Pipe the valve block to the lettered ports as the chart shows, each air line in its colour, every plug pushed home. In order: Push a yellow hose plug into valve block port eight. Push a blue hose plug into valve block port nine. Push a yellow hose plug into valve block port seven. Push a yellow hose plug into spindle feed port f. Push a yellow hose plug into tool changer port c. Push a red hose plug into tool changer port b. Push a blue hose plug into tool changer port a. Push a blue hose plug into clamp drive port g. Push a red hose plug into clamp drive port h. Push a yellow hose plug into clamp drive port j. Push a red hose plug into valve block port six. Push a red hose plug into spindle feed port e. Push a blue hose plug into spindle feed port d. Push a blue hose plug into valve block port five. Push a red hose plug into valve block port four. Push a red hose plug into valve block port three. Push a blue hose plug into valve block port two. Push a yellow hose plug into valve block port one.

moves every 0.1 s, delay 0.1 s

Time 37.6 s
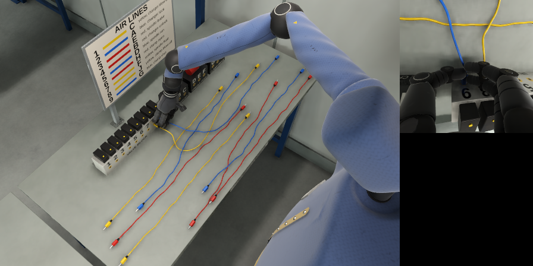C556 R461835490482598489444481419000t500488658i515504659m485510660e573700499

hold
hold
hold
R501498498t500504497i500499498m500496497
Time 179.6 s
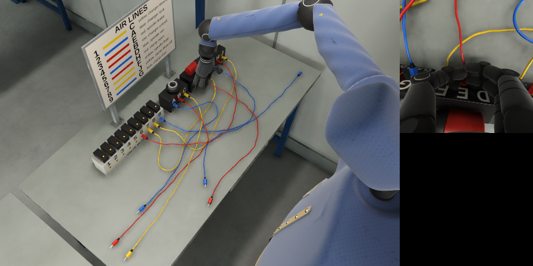C556 R506835549497599510445506417000t500490657i515506659m485511661e596696504

R491497505500500501500
R495496502
R499496499e502498500
R501497497e502498500
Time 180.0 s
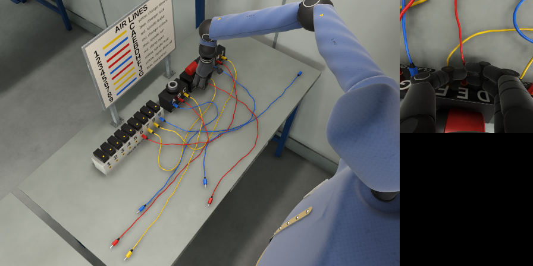C556 R506835549496599510445506417000t500490658i515506659m485511661e597695504

R501497496e499500500
hold
hold
hold
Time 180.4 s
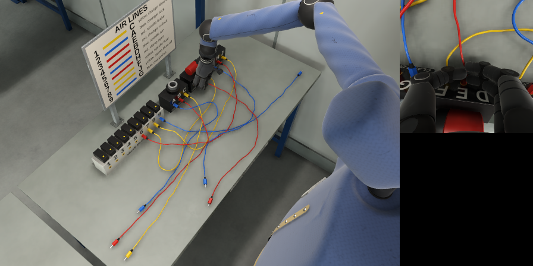C556 R506834549496599510445506417000t500490658i515506659m485510661e598695504

R501497498t500507496i500496497m500492495
Rt500499499i500504499m500500497
Rt500490501i500513501m500509499
Rt500487502i500516501m500511499
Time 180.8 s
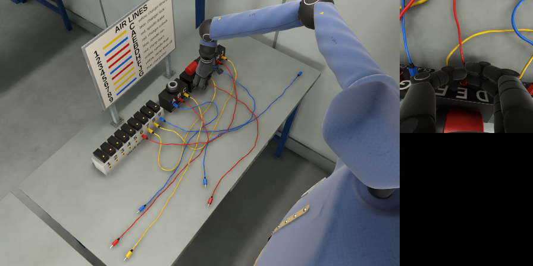C556 R506834549496599510445506417000t500488658i515508658m485511661e598694504

Rt500489501m500510500
Rt500495500
Rm500502500
hold
